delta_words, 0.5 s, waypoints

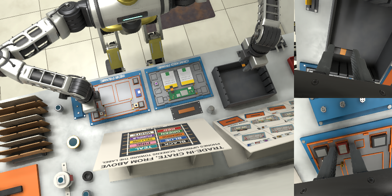R -245 969 266, 0 100 0, -24 0 97, 25. L 373 890 410, 0 100 0, 24 0 -97, 33. Base. Camera 989, -2 96 29, 100 2 0

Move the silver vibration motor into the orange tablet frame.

R right 56 up 22 away 21 L right 0 close 4 B500500500
